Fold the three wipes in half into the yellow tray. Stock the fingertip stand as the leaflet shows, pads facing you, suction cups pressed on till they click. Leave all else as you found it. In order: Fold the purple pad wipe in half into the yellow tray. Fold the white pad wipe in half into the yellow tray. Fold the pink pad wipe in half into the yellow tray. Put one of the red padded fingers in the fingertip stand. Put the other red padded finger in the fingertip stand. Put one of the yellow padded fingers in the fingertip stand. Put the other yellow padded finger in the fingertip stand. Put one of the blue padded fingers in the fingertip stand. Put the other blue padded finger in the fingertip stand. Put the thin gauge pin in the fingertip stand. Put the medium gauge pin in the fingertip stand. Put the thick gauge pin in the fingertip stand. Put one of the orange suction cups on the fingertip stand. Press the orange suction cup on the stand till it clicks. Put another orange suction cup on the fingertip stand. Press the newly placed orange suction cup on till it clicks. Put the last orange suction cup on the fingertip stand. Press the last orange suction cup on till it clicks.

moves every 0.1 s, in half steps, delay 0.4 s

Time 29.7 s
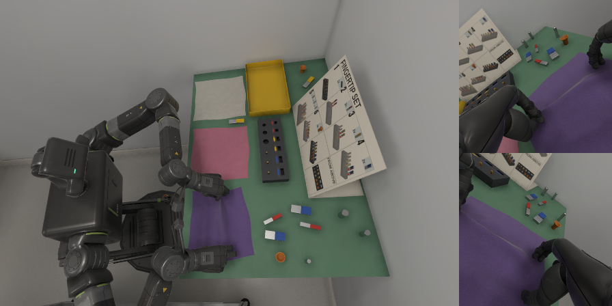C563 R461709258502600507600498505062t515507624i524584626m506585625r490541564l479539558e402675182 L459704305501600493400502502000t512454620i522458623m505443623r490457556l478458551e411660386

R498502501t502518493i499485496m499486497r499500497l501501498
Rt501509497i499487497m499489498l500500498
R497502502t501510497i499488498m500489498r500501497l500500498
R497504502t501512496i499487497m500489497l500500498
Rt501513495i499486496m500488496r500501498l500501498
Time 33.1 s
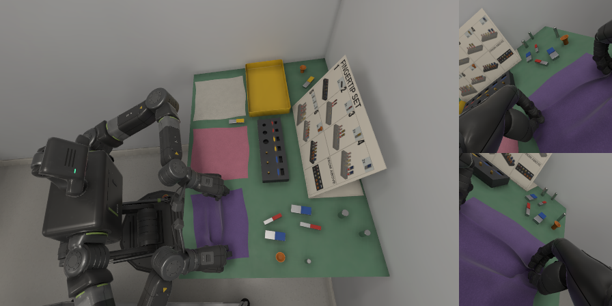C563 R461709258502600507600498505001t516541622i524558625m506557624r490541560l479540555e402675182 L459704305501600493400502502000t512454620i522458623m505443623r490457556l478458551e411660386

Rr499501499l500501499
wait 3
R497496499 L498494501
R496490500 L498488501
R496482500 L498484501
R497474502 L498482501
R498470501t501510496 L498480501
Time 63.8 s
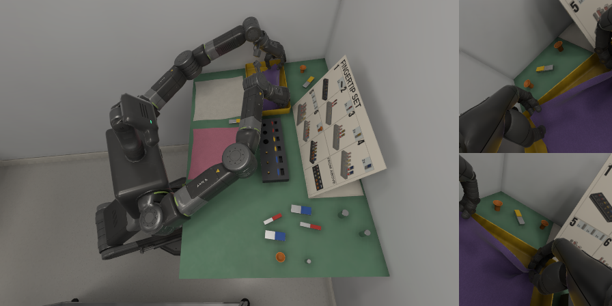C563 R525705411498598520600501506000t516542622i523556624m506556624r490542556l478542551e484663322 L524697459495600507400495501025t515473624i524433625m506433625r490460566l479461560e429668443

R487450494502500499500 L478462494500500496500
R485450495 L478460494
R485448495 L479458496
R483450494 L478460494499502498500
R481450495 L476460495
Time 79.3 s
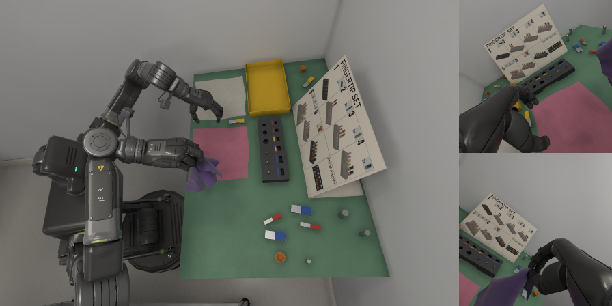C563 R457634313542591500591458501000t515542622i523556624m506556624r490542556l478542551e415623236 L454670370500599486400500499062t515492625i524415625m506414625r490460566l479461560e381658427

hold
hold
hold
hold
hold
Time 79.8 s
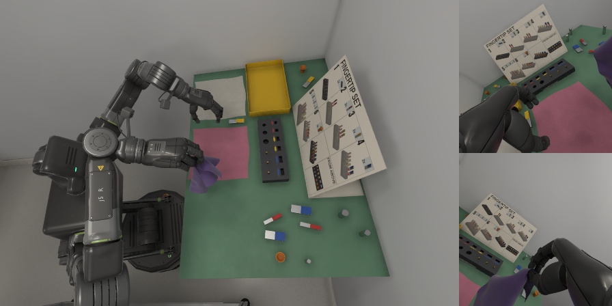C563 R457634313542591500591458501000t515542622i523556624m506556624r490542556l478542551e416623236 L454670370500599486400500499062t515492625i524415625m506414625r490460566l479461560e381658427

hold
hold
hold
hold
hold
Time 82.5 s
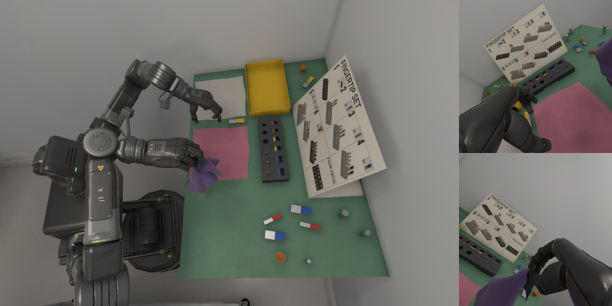C563 R457634313542591500591458501000t515542622i523556624m506556624r490542556l478542551e416623236 L454670370500599486400500499063t515500625i520405626m504437614r490460566l479461560e381658427

Lt500494501i499502500m500499496
R499498498500498500500 L499498494494500501500t500488501i499507501
R498496497500494500500 L500500488487502501500t500484501i500511501
R498494497500490500500 L500502481480504502500t500487500i500508499
R498492497500488500500 L500504477476504503500t500487500i500505499
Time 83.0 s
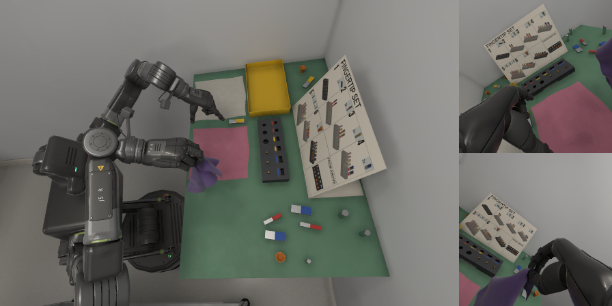C563 R457634313542591500591458501000t515542622i523556624m506556624r490542556l478542551e416623236 L454670370500599486400500499071t515512623i516395624m506457577r490460566l479461560e381658427

R498492497500486500500 L499502475472506503500t500487500i500507499
R500490496500484500500 L501504474470506504500t500494500i500512500
R500490496502484499500 L500504472467506503500t500496500i500511500
R498490497502482499500 L500506469467506503500t500498500i500505500
R498492497500482500500 L500506469465506504500i500505500
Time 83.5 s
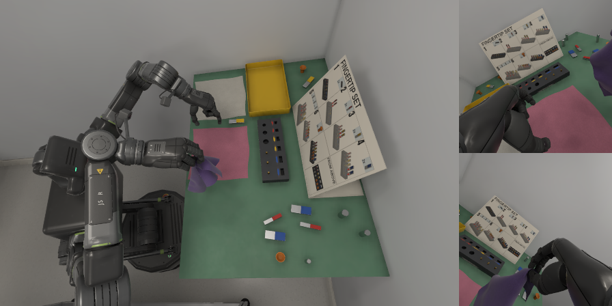C563 R457633313542591502591458506000t516542622i523556624m506556624r490542556l478542551e416624234 L455670367498597475400498501044t515492624i515410625m506456575r490460566l479461560e381661428

R498490497500484500500 L500506469467506503500t500497500
R499490498500484500500 L500506472467506503500t500496500i500505500m500500499l500500499
R498492497502484499500 L499506470467506503500t500500501i500501500
R498492497500482500500 L500506469465506504500t500499500e498532504
R500492496500484500500 L502508468465506504500m500500501
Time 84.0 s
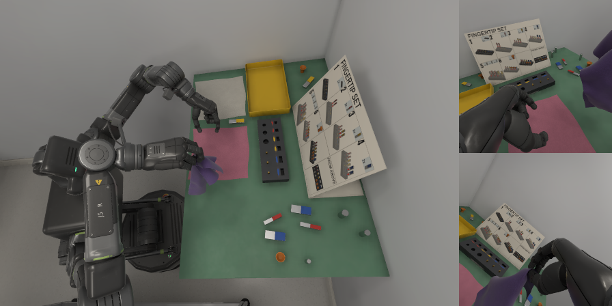C563 R457631312541591508589458519000t516542622i523556624m506556624r490542556l478542551e417627229 L455672360493587451400496507030t515484624i515422625m506456575r490460566l479461560e381668429

R500490496500484500500 L500508469467506503500
R499492498502484499500 L500508469467506503500
R499490498500484500500 L500506469467506503500
R498490497500484500500 L500508469468506505500
R498490497500484500500 L500508472470504504500
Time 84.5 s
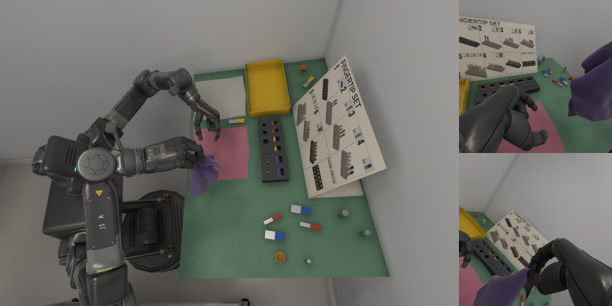C563 R458630312539591514586458531000t516542622i523556624m506556624r490542556l478542551e418629226 L455673352488569429401496513026t515481625i515425626m506456574r490460566l479461559e380676430

R498492497502484499500 L500508472472504503500
R499494498500486500500 L499504475473504502500
R499494498500488500500 L500504477476504503500
R497494499501490502500 L499504479479504503500
R498492497500492500500 L499506482480504502500
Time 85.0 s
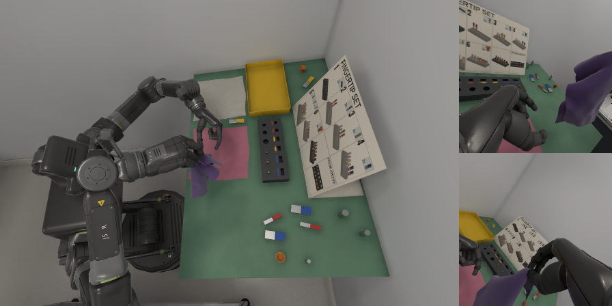C563 R458628312537591519581458542000t516542622i523556624m506556624r490542556l478542551e419632223 L456675345482548414402497519025t515481624i515425626m506456575r490460566l479461559e381686430

R499494498500492500500 L500504484485504502500
R499494498500494500500 L499502487487502501500
R497496499500494500500 L499500487489502502500
R496496498500496500500 L498500489489502502500e502510496
Re497500495 L498500492e503506498
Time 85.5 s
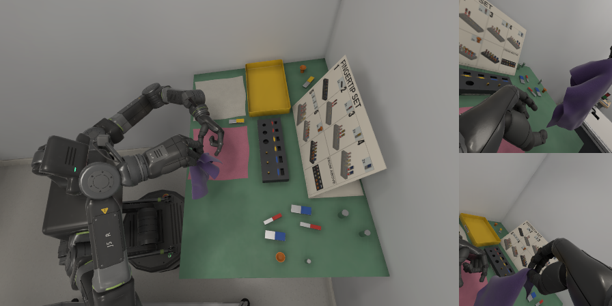C563 R458627312535591523576459549000t516542622i523556624m506556624r490542556l478542551e420635221 L456676339478530407403499522025t515481624i515425626m506456575r490460566l479461559e382694428

hold
hold
hold
hold
hold
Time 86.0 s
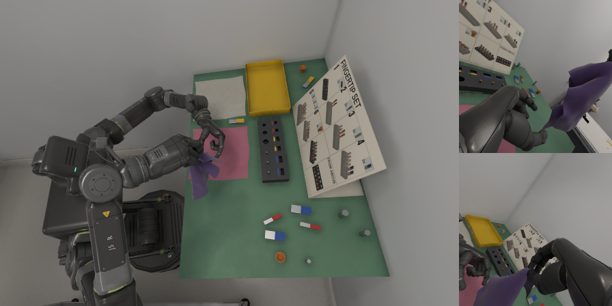C563 R458627312534591524574459553000t516542622i523556624m506555624r490542556l478542551e420635221 L456676337476521405403500524025t515481624i515425626m506456575r490460566l479461559e382697427

R498498501
hold
hold
hold
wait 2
L498500492
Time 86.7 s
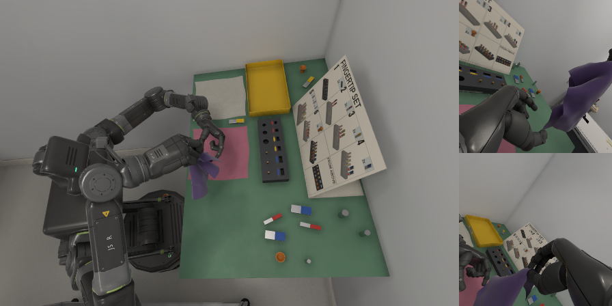C563 R458626313534591524574459553000t516542622i523556624m506555624r490542556l478542551e419635221 L456676336476521405403500524025t515481624i515425626m506456575r490460566l479461559e382698427

L497504483
L496508474
L496510470
L497512467
L496512465
L494512466
L492508467
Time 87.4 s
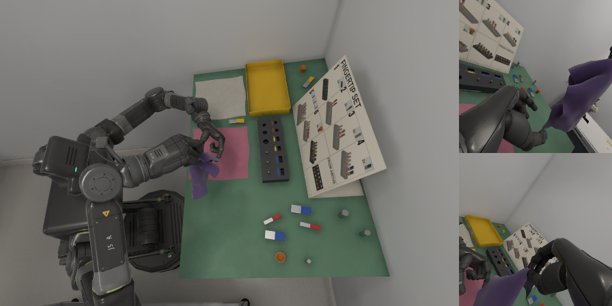C563 R458626313534591524574459553000t516542622i523556624m506555624r490542556l478542551e419635221 L456677334476521405403500524025t515481624i515425626m506456575r490460566l479461559e383698426

L493506472
L493504472499500498500
L492504475
L491504477
L494502482
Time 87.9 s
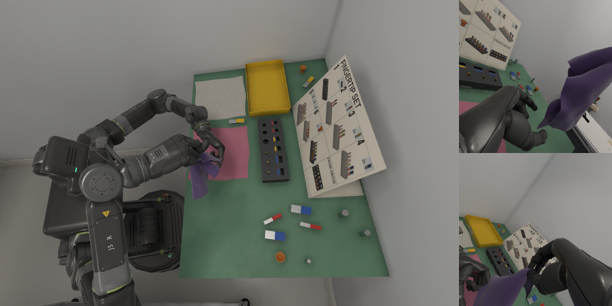C563 R458627313534591524574459553000t516542622i523556624m506555624r490542556l478542551e419635221 L455680326476521405403500524025t515481624i515425626m506456575r490460566l479461559e385699424

L495500484e506490499
L495500487e504490500
L494500490e503494498
Le502500496
hold
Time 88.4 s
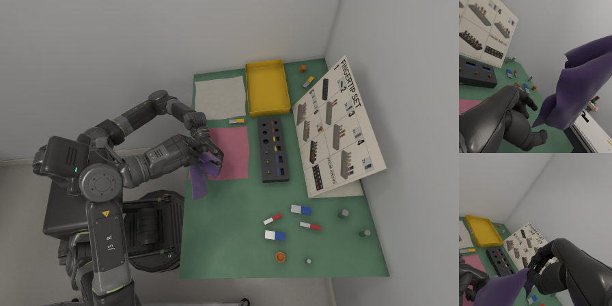C563 R458626313534591524574459553000t516542622i523556624m506555624r490542556l478542551e419635221 L454682320476520405403500524025t515481624i515425626m506456575r490460566l479461559e387699423

hold
L500498500
hold
Lt500496500i500505500
Lt500495500
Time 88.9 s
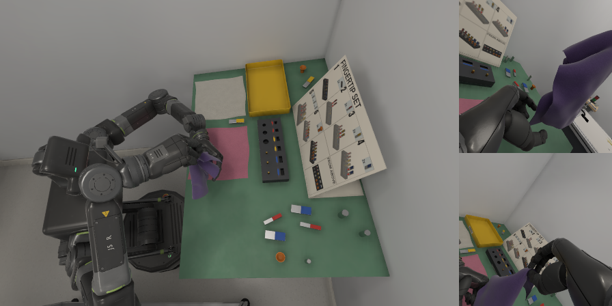C563 R458626313534591524574459553000t516542622i523556624m506555624r490542556l478542551e419635221 L453682318476521405403500524025t515481624i515425626m506456575r490460566l479461559e388698423

Lt500495500i500505500
R497498499 Lt500496500i500505500
Lt500496500i500506500
Lt500496500i500506500
Lt500496500i500506500
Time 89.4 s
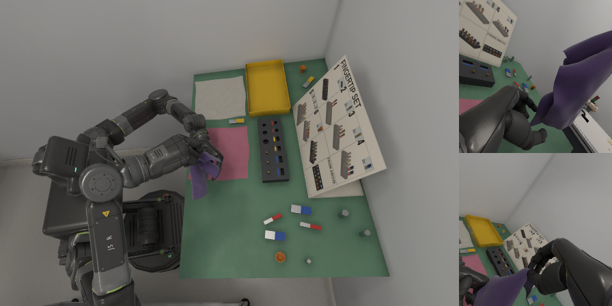C563 R458627313534591524574459553000t516542622i523556624m506555624r490542556l478542551e419635221 L453682319476521405403500524021t515478624i515428626m506456575r490460566l479461559e388698422

Lt499496500i500506500
Lt500496500i501506500
Lt500496500i501506500
Lt500495500i501506500
Lt500495500i500506500
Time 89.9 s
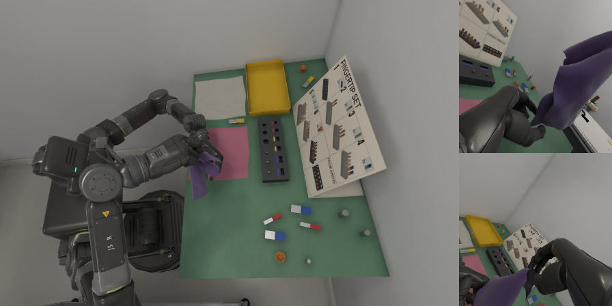C563 R458627313534591524574459553000t516542622i523556624m506555624r490542556l478542551e419635221 L453682318476521405403500524010t515472624i515437626m506456575r490460566l479461559e388698422

Lt500495500i500505499
Lt500495500
Lt500495500i501505499
Lt500494500
Lt500492499
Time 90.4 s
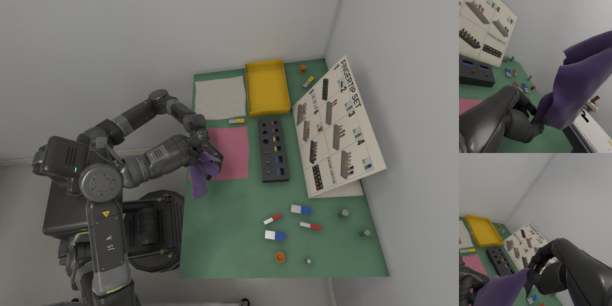C563 R458627313534591524574459553000t516542622i523556624m506555624r490542556l478542551e419635221 L453682319476521405403500524000t515465625i516446626m506456575r490460566l479461559e388698422

Lt500493499i500503499
Lt500490497i501509497m500500499r500500499
Lt501486495i502515495m500500497r500500497l501499498
Lt502484494i503518494
Lm500500497r500500497l501500497
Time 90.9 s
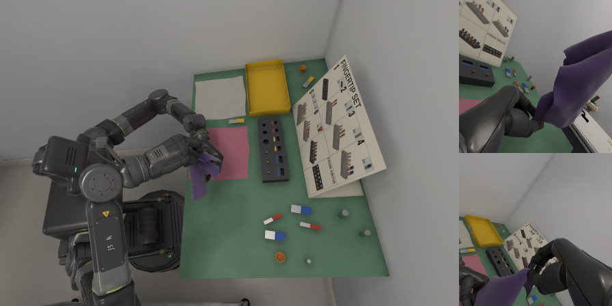C563 R458627313534591524574459553000t516542622i523556624m506555624r490542556l478542551e419635221 L453682319476521405403500524000t515462626i517446626m506456575r490460566l479461559e388698422

Lm500500497r500500497l500500498
Lm500500497r500500497l500500498
Lm500500497r500500497l500500498
Lm500500497r500500497l500499498
Lm500500497l500499498
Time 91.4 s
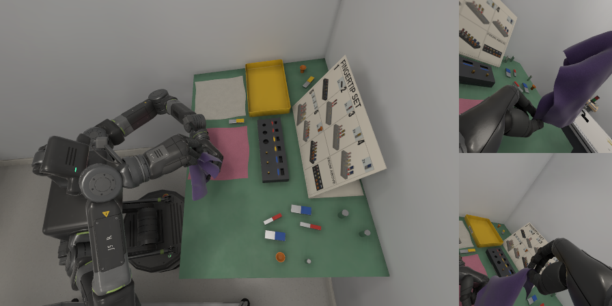C563 R458627313534591524574459553000t516542622i523556624m506555624r490542556l478542551e419635221 L453682319476521405403500524000t515462626i516447626m506456571r490460563l479461556e388698422

Lm500500497r500499498l500499498
Lm500500497l500499498
Lr500499499
Lm500499498r500499499l500499499
hold
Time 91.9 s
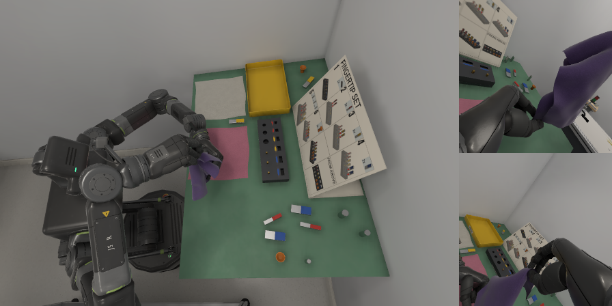C563 R458627313534591524574459553000t516542622i523556624m506555624r490542556l478542551e419635221 L453682319476521405403500524000t515462626i516447626m506456566r490460558l479460553e388698422

Lr499499499
Lr499499499
Lr500498499
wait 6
R498500489500502500500 L496488509503498501500
R497504479500504500500 L496478521506498499500
R497506467499508503500 L495468531508496498500
R495508461499510503500 L494464534510496497500
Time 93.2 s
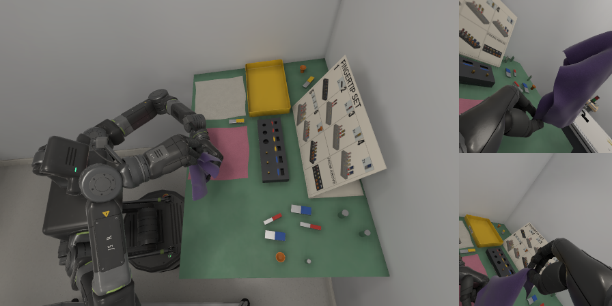C563 R458627313534591524574459553000t516542622i523556624m506555624r490542556l478542551e419635221 L453682319476521405403500524000t515462626i516447626m506455563r490457556l478458551e388698422

R497510455499512503500 L494458536511496498500
R498512450499514503500 L492452537512496497500
R498514445499514505500 L492446530514494496500
R497514444501512506500 L494440522516492495500
R496516442502512508500e483518459 L495436508519490496500
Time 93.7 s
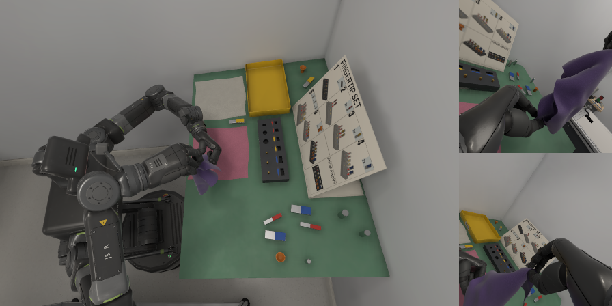C563 R458628306534592522578460549000t516542622i523556624m506555624r490542556l478542551e418636217 L453677325479526406402500521000t515462626i516447626m506455563r490457556l478458551e385694425

R496516442505510509500e480518458 L497436495520490495500
R497516444507510508500 L497436483519490493500
R498514445508508509500 L496436477518488491500
R495514449508508509500 L495440473518488494500
R496514451508506509500 L494440471518488494500e517430474
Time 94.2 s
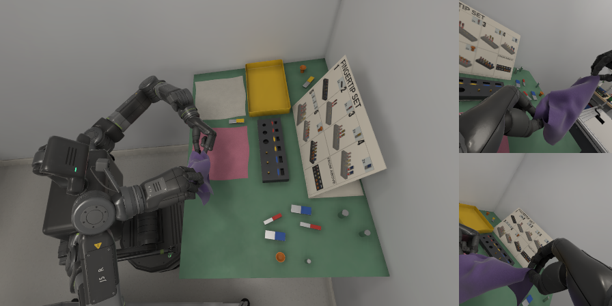C563 R457633292531593519585464539000t516542622i523556624m506556624r490542556l478542551e414640207 L452663330487540409401501515000t515462626i516447626m506455563r490457556l478458551e384679428

R495514452508506509500 L496442470518488494500e517428469
R496514454508506509500 L496442470516488492500e514432468
R497514455507506508500 L497446472516490492500e514440466
R497512460507506508500 L495448473516490492500e513442467
R496510463506506506500 L495452475515492494500e509444464
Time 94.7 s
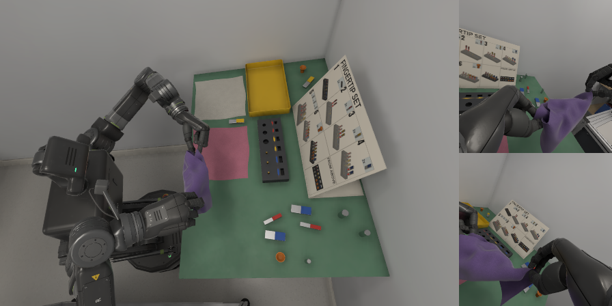C563 R457637281526594524589467532000t516542622i523556624m506556624r490542556l478542551e411645199 L452650325496553415400504507000t515462626i516447626m506455563r490457556l478458551e388667424

R496510465506506506500 L497458479513492495500
R496508470506504506500 L499460482510492497500
R496506474504504507500 L497464483510492497500
R497506479503502505500 L496470486508494498500
R496504481502502503500 L496474489507496496500
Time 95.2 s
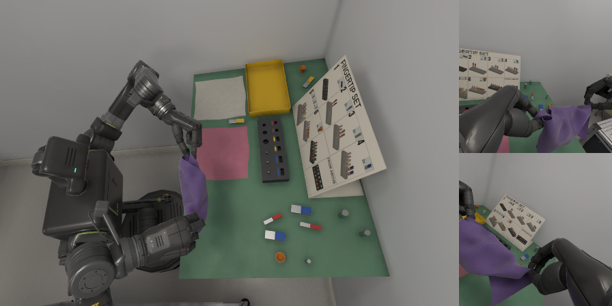C563 R456640270522594528592471525000t516542622i523556624m506556624r490542556l478542551e406651192 L452639318506563423400509499000t515461626i516447626m506455563r490457556l478458551e390651416

R496504486502502503500 L495480491505496497500
R498500489 L496482493505498497500
R497500495
L498494501
hold
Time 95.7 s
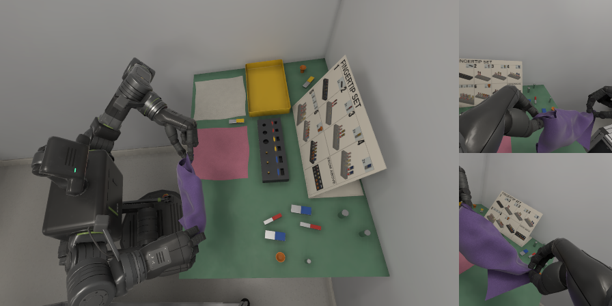C563 R456642264518593531594474522000t516542622i523556624m506556624r490542556l478542551e403655188 L452632314512569428401512495000t515461626i516447626m506455563r490457556l478458551e391643410

hold
R498496501502500499500
hold
hold
hold
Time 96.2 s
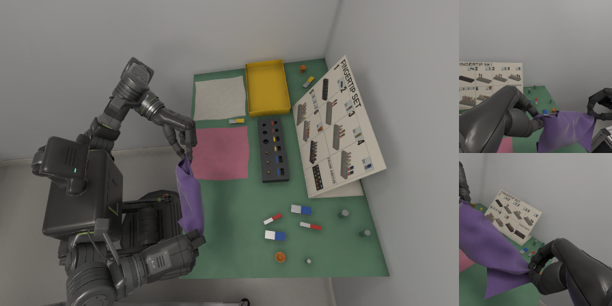C563 R456643263518593531595475521000t516542622i523556624m506556624r490542556l478542551e403656187 L452630314512570430401512495000t515461626i516447626m506455563r490457556l478458551e392641408

hold
hold
R496496505 L498498504
L496498505
hold
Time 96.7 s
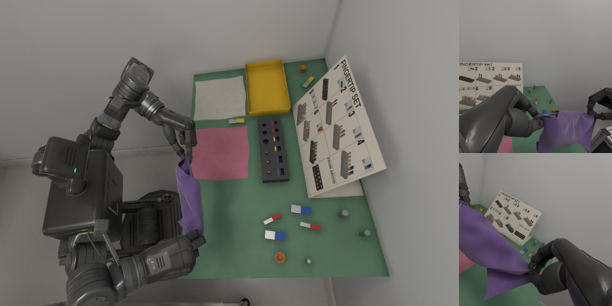C563 R456643263518593532594475521000t516542622i523556624m506556624r490542556l478542551e402656187 L452630314513570429401512495000t515461626i516447626m506455563r490457556l478458551e392641408

hold
hold
R498498501
hold
hold
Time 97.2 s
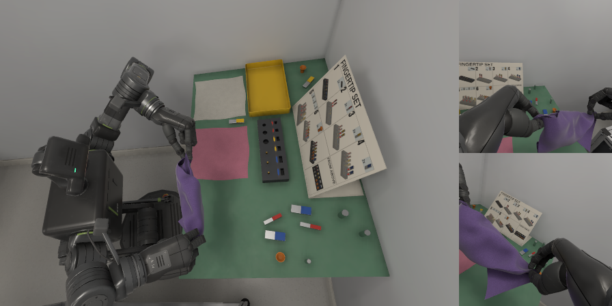C563 R456643263518593532594475521000t516542622i523556624m506556624r490542556l478542551e403656187 L452630314513570429401512495000t515461626i516447626m506455563r490457556l478458551e391641408

R499502505501502502500t501506498i499498500m500497499r500500501l500500501
R497506511504502502500t500493501i500507501m500507501r500499504l501498503
R498512515505502504500t499480502i500517501m500517501r501497505l501499504
R497516518506504506500t499477502i501518501m500518501r500499505l500499504
R498518520509504507500
R497520523510504508500m500505500r500500502l500500502
R498518520509504507500r500500502l500500502
R498516520507504508500r500500502
R497514518506502506500r500500502
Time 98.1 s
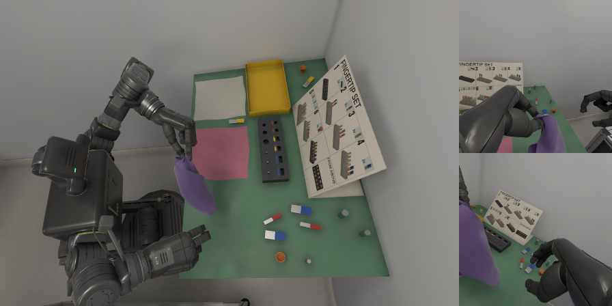C563 R456645266516592535596477518035t515523624i524573625m506572625r490540562l478540556e403657187 L452630314513570429401512495000t515461626i516447626m506455563r490457556l478458551e391641408

R498512515506502506500r500500502
R498510513507502503500l501499501
R497508511507502503500
R497508511504502502500
R496506509502502503500
